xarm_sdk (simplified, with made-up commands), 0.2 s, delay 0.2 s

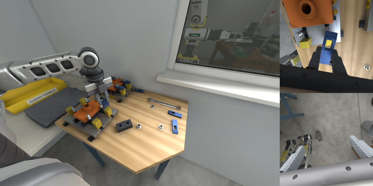R 269 -419 206, 0 0 -100, -7 -100 0, 110. L 346 344 145, 0 0 -100, 94 -34 0, 26. Base. Camera 118 37 456, 71 34 -61, 43 -90 0
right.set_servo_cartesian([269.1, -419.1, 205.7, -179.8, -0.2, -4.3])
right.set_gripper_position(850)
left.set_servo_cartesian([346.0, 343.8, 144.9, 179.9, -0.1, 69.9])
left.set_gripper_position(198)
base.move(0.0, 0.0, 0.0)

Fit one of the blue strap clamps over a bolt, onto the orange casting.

right.set_servo_cartesian([269.2, -419.1, 205.6, -179.8, -0.2, -4.3])
left.set_servo_cartesian([284.5, 360.9, 148.6, 179.9, 0.1, 86.6])
left.set_gripper_position(11)
base.move(-0.2, 0.0, 0.0)
